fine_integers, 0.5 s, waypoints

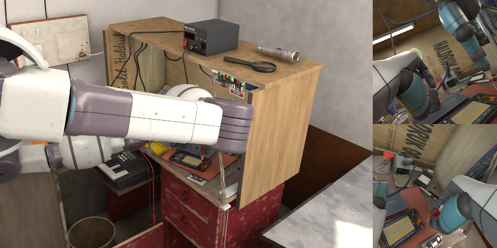R 744 -17 858, 8 -2 -100, 80 -59 7, 0, tips 21 44 153, 25 70 155, 9 56 79. L 793 101 830, 71 -25 -65, -66 5 -75, 0, tips 24 -45 133, 27 -72 135, 9 -54 93. Base. Camera -74 -853 1592, 58 66 -47, 76 -65 3
74371,-1683,85765,27560,13897,912,0,2147,4405,15287,2455,7009,15487,883,5570,7876,79263,10106,82952,-16363,19256,-9984,0,2410,-4497,13333,2692,-7170,13546,863,-5433,9292,0,0,0

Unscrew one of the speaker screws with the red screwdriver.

74744,-1678,85532,18514,25216,1099,0,2294,5695,14894,2633,5580,15000,883,5571,7868,79279,10039,82902,-16326,19284,-9950,0,2367,-4457,13345,2667,-7190,13555,877,-5444,9332,-11,-6,1
